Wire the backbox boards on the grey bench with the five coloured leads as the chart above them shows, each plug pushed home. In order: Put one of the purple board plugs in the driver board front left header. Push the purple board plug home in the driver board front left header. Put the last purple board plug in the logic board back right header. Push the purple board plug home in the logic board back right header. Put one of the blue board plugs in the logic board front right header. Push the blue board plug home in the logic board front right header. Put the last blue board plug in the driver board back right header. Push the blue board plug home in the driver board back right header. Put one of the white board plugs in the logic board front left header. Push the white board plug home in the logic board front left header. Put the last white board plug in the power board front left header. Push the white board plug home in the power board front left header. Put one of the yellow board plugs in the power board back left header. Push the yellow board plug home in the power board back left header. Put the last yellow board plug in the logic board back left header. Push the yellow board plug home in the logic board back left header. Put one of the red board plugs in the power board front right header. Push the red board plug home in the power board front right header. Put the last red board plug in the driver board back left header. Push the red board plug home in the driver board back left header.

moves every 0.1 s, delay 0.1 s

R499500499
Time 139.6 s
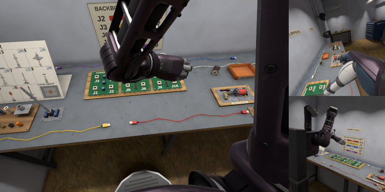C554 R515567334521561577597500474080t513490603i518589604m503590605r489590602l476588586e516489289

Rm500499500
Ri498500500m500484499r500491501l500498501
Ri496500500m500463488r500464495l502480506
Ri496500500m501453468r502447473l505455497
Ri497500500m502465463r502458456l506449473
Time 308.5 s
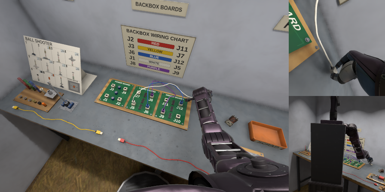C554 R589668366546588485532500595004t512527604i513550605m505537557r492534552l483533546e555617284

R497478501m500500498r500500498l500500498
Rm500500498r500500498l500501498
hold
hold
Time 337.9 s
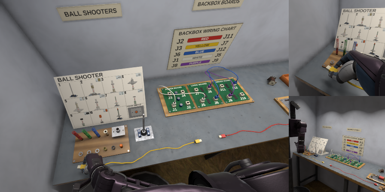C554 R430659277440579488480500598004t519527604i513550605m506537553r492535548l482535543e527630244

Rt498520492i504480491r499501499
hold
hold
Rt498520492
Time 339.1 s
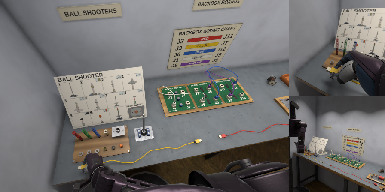C554 R430659277440579488480500598005t514527604i513550605m506538553r491536547l482535543e527630244

hold
hold
hold
hold
R510498503502499499500
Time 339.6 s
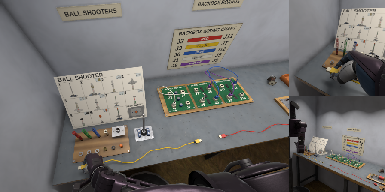C554 R430659277440579488480500598005t513527604i513550605m506538553r491536547l482535543e527630244

R522495505504497498500
R537492508506495496500
R545489510507494495500t500520492i504479491e544498515
R551487512508493494500e551495518
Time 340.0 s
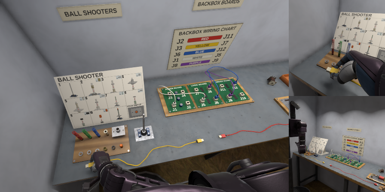C554 R443656280444583490474494596005t513527604i513550605m506538553r491536547l482535543e539630248

R553487512509493494500e553490518
R553488513509493494500e554485517
R551489513509493495500e553481518
R552490515509493494500
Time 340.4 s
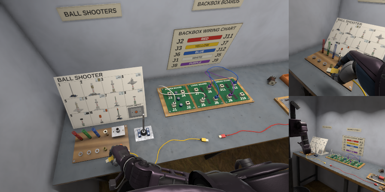C554 R464651285452587496464485592004t511527604i513550605m506538553r491536547l482535543e560624254

R552492516509493494500
R551493518509492494500t504520492
R551494519510492493500
R551494519510492493500e547455514
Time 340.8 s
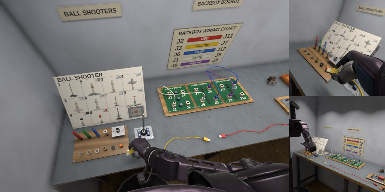C554 R485648291460591502453477585004t512527604i513550605m506538553r491536547l482535543e581611260

R550495519510493494500e543452512
R550495522510492493500e539449510
R548494525511491493500e532450508
R543492530512490492500
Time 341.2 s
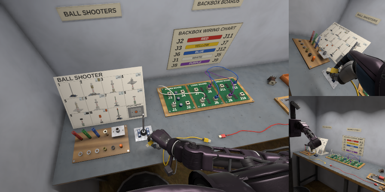C554 R503646299467594510443471577005t512527604i513550605m506538553r491536547l482535543e593596263

R540492534513490491500
R533491537513490491500
R527491539514490491500
R522490542514489491500
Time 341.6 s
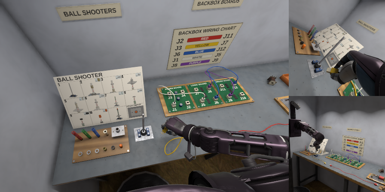C554 R519643312476594523429467562005t512527604i513550605m506538553r491536547l482535543e602580267

R519489542514489491500
R517489542514489491500
R515491542514489491500
R513492542514489491500
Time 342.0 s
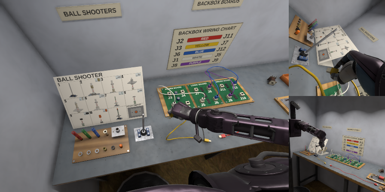C554 R528639329482591537417466544005t512527604i513550605m506538553r491536547l482535543e602573271

R512493542514489491500
R509495540514490491500
R507497540514490490500
R505498539514489490500
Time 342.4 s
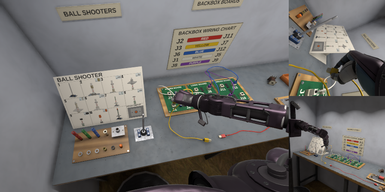C554 R533637346487584552408471524005t512527604i513550605m506538553r491536547l482535543e600570278

R503499539514489491500
R502500538514489491500
R501501537514489491500
R500502537514489491500
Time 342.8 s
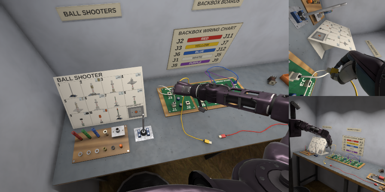C554 R535636362488575565402480505005t512527604i513550605m506538553r491536547l482535543e596571287

R500505536514490491500
R500513534514490491500
R500521528512491492500
R500528518509493494500
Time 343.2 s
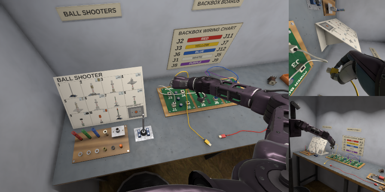C554 R535640377486563576401493487005t512527604i513550605m506538553r491536547l482535543e588577294

R500530509506496496500
R499530502504498498500t504520493
R499529499502499498500
R499527498t503522492i504478491
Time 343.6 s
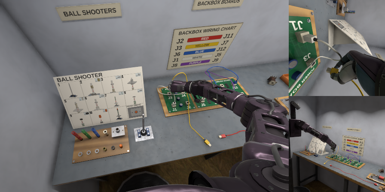C554 R536653381484558580402499481005t513526604i513550605m506538553r491536547l482535543e578590298

R499523499501500499500
R499515499
R500507499501499499500i504477489
hold
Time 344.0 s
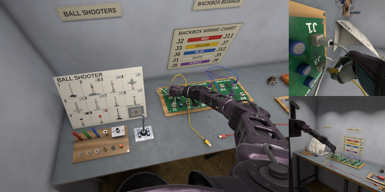C554 R536660380484557581402500481004t513527604i513550606m506538553r491536547l482535543e573594298

hold
hold
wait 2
R499498498
hold
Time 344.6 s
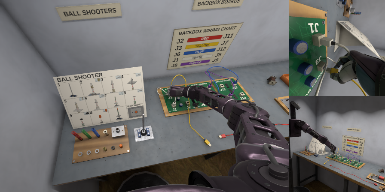C554 R536660381484557581402501480005t513526604i514550605m506538553r491536547l482535543e573594298

hold
hold
R499499498500500501500
R499500498500501503500
R499501498500502505500
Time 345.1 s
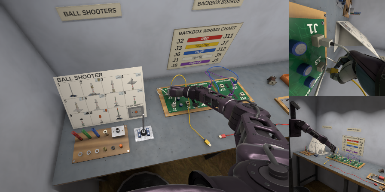C554 R536660380484557581402500480005t513526604i514550605m506538553r491536547l482535543e574594298

R499501498499502506500
R499501497499501505500
R499501498500501503500
R499502499
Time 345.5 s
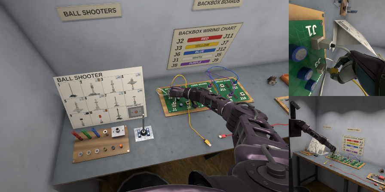C554 R535660380481557580402493482005t513526604i514550605m506538553r491536547l482535543e572596297

R499503499
R500503499
R499502499
R499502499500500500500
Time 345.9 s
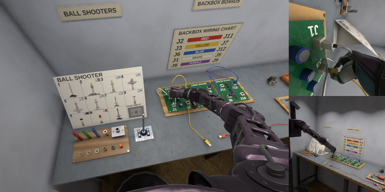C554 R536662380482556580402492483005t513526604i514550605m506538553r491536547l482535543e571597297

R499502498500502500500
R499503498500503500500
R500502498501499500500
R500502499501495500500
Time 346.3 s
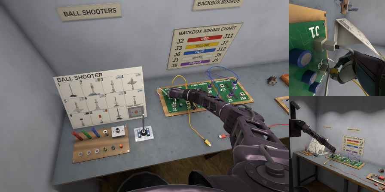C554 R535663380483557580402492484005t512526604i514550605m506538553r491536547l482535543e571598297

R500502500501500500500
R499503499500506500500
R499503498500502500500
R500503498500496500500
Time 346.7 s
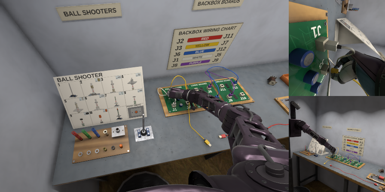C554 R535664380484557581401492486004t511527604i514550605m506538553r491536547l482535543e570599297

R500503500501498500500
R500504499501503500500
R500505499500502499500
R501505499500498499500
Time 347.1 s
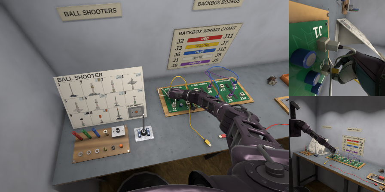C554 R536664380483556581401492485004t510527604i514550605m506538553r491536547l482535543e569599297

R500500500500500500500
R500500499500500500500
R500500499
hold
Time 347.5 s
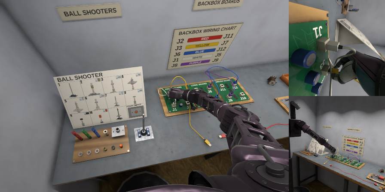C554 R535664380482557580402492484004t510527604i514550605m506538553r491536547l482535543e569599298

hold
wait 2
R500501499501502500500
R500502499501505500500
R501502499500501500500
